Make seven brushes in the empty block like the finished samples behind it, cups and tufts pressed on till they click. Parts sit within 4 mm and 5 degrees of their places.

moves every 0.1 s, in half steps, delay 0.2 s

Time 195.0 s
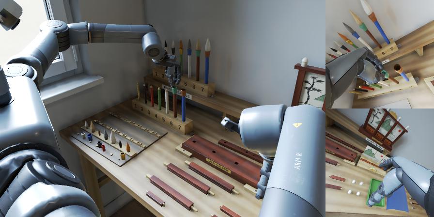C530 R560612363500600500587500550096t517487622i529606623m506607625r482607621e505564268 L506622523502600501446501416009t516466623i525440625m506442625r487460567e405554486

L500516500t501496499i500503499m500502499r500500499
L501524503t500502501i500500501m500499500r500500501
L499526504t500499500i500501500m500501500
L496530502t500494498i500503499m500503499r500500498
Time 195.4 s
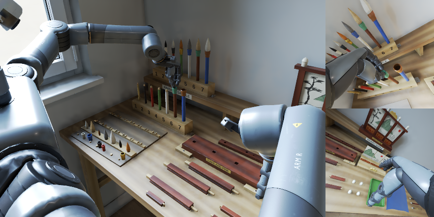C530 R560612363500600501587500550096t517487622i529606623m506607625r482607621e505564268 L506624523502600501446502416003t517463623i524442624m506444624r487460566e406555486

L495536504t501489496i499507497m500506498r500500497
Lt501489496
L497534508m500503499r500500497
Lt500494498i500505499m500501500r500500497
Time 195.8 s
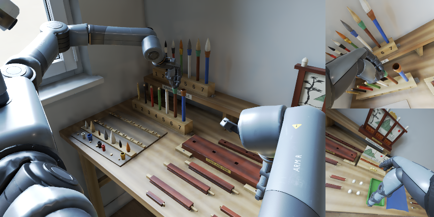C530 R560611362500600501587499550096t517487622i529606623m506607625r482607621e505564268 L506624523503600501446503416000t518460622i524442624m506448622r487459564e406556487

Lt500495499m500499502r500500497
Lt500494498r500500497
L496530502i500502499
L494536501t500496498m500498502r500499497
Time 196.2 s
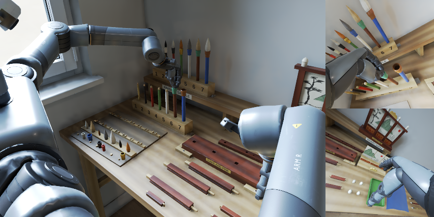C530 R560612363500600501587500550096t517487622i529606623m506607625r482607621e505564268 L506625523504600501446503416000t518457621i524446623m506452620r487459561e406556487

L494538501t500498499i500501500m500497503
L496538502
L498536503t501495498i500502500m500498502r500499499
L497536505t501494498
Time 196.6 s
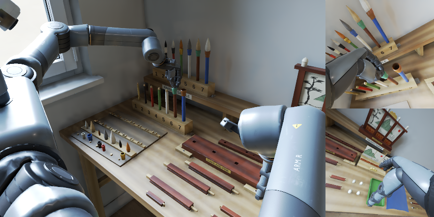C530 R560611363500600501587499550096t517487622i529606623m506607625r482607621e505564268 L506625523504600502446503416000t518457621i524446623m506452619r487459558e406556487

L496536507r500499499
L494536506
L492534504
L492534502
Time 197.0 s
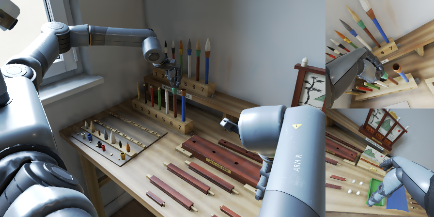C530 R560611363500600501587499550096t517487622i529606623m506607625r482607621e505564268 L506626523504600501446503416000t518456621i524446623m506453618r486457557e406556487

L493534500
L494534501
L496534502
Lt500496499
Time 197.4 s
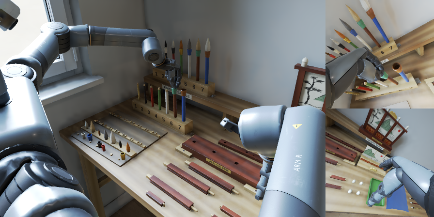C530 R560611363500600501587499550096t517487622i529606623m506607625r482607621e505564268 L506626523504600501446503416000t518456621i524446623m506453618r486457556e406556487

hold
Lm500496504
Lt500497499i500501500
Lt500499499i500499500m500495504
L493540500
L493544500t500499500
L494542501t500498500i500500501
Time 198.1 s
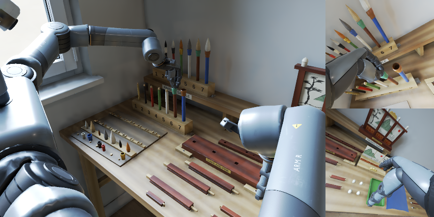C530 R560611363500600501587499550096t517487622i529606623m506607625r482607621e505564268 L506626523504600501446503416000t518456621i524446622m506453618r486457556e406556487

L499542502t499503501i500498501m500493506r500500501
L499542504r500501503
L496542507r500501504
L493542507
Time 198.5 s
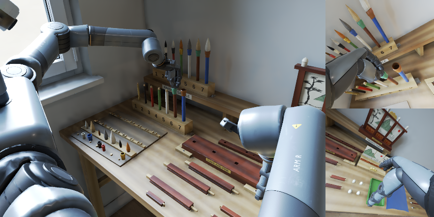C530 R560611363500600501587499550096t517487622i529606623m506607625r482607621e505564268 L506626523504600502446504416000t518457621i524445623m506454617r486457557e407557487

L491540506r500501502
L492540502t500501500i500501500
L493540500t500499500i500502500m500493506
L496540502r500500499
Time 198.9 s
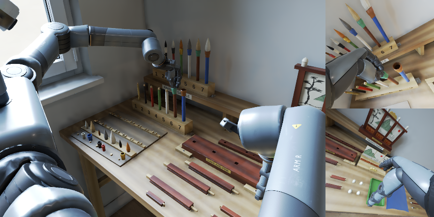C530 R560611363500600501587499550096t517487622i529606623m506607625r482607621e505564268 L506626524504600501446503416000t518458621i524443623m506454617r487459561e406557487

L499540502t500498500i500503499m500494506r500499499
Lt500497500r500499498
Lt500496499i500504499
Lt501495498m500495505r500499498
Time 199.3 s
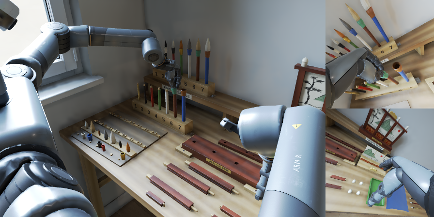C530 R560611363500600501587499550096t517487622i529606623m506607625r482607621e505564268 L506626523503600501446503416000t518457621i524444624m506454617r487459560e406557487

Lt501494498i500505499
L496542502t501493498i500505498m500496505
L497546501r500500499
L498550499
L499550502
L499550504
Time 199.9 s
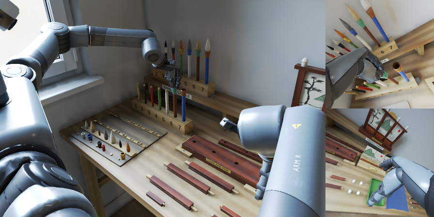C530 R560611362500600501587499550096t517487622i529606623m506607625r482607621e505564268 L506626523504600502446504416000t518457621i524444624m506454617r486457557e406557487

L497550508
L493550507
L491550503
L490550501
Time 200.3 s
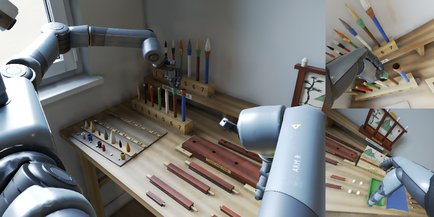C530 R560611362500600501587499550096t517487622i529606623m506607625r482607621e505564268 L506626524504600502446503416000t517457621i524444623m506455616r486457557e407557487

L493550500
L494550498
L497550501
L498550503
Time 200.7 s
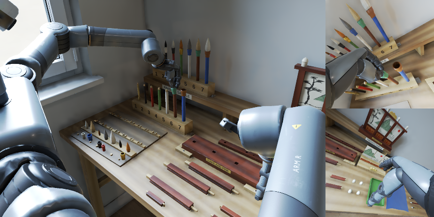C530 R560611362500600501587499550096t517487622i529606623m506607625r482607621e505564268 L506626523504600502446504416000t517457621i524444623m506454617r486457557e406557487

hold
hold
L496540502t501496498i500503499m500498503
L497530501t500499500i500501500m500500501
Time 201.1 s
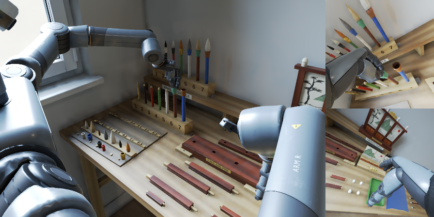C530 R560611362500600501587499550096t517487622i529606623m506607625r482607621e505564268 L506626523504600502446504416000t517457621i524444623m506454617r486457557e406557487

L499522502t500501500i500499500m500499500
L499514502t500502500i500499500e503496499
L499508502t500503501i500498500m500497501e501492498
L499504502t500504501i500498500m500497501
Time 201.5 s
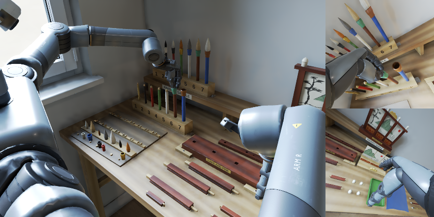C530 R560612363500600501587500550096t517487622i529606623m506607625r482607621e505564268 L506626523502600501446502416000t518457620i524442624m506454616r486457557e406556487

Lt499510502i501492500m500488504r500501502
Lt499513502i501491500m500480507r500501505
L498504499t498515503i501493501m500477509r500502506
Lt498516503m500476510r500501506
